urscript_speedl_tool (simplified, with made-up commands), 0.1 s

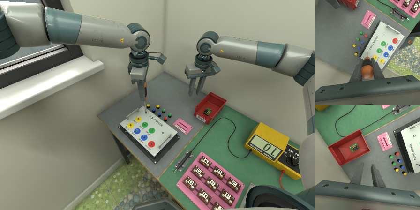R 190 506 523, 0 100 0, -98 0 -20, 30. L -64 454 453, 0 100 0, -9 0 -100, 29. Base. Head -12 49. Camera 629, 0 75 66, 100 0 0

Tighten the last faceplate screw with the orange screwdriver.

right: speedl(in_tool([0.000, 0.000, 0.000, 0.00, 0.00, 0.00]), a=5)
right: rq_move(196)
left: speedl(in_tool([0.000, 0.000, 0.000, 0.00, 0.00, 0.00]), a=5)
left: rq_move(255)
set_base([0.000, 0.000, 0.00])
set_head([0.00, 0.00])
